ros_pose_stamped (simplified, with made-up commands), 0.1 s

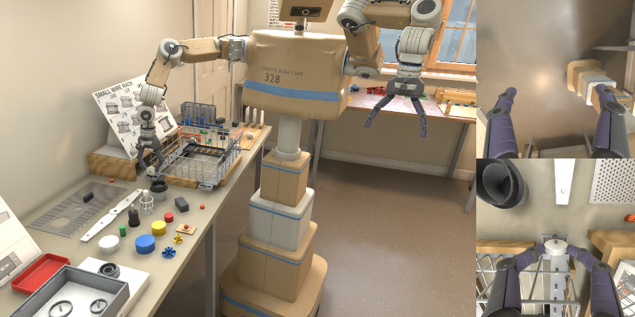R 438 -431 73, 0 0 -100, 16 -99 0, 32, tips 0 -24 146, 0 24 146. L 370 421 397, 0 0 -100, 0 -100 0, 126, tips 0 75 146, 0 -74 147. Base. Camera 1398 431 725, -81 -40 -43, -45 89 3
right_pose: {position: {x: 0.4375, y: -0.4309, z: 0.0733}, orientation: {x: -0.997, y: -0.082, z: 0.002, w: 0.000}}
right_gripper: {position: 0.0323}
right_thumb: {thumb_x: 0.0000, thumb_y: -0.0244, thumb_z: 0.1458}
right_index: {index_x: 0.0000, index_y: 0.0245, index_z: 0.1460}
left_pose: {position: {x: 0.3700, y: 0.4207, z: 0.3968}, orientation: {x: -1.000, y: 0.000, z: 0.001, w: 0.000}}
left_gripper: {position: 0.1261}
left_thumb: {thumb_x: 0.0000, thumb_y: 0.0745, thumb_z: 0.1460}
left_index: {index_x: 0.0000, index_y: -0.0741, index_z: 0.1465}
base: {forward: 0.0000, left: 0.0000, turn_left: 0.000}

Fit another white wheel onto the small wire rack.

right_pose: {position: {x: 0.4378, y: -0.4290, z: 0.0725}, orientation: {x: -0.997, y: -0.073, z: 0.008, w: -0.002}}
right_gripper: {position: 0.0177}
right_thumb: {thumb_x: 0.0000, thumb_y: -0.0142, thumb_z: 0.1428}
right_index: {index_x: 0.0000, index_y: 0.0096, index_z: 0.1416}
left_pose: {position: {x: 0.3699, y: 0.4207, z: 0.3968}, orientation: {x: -1.000, y: 0.000, z: 0.001, w: 0.000}}
base: {forward: 0.0001, left: 0.0000, turn_left: 0.000}
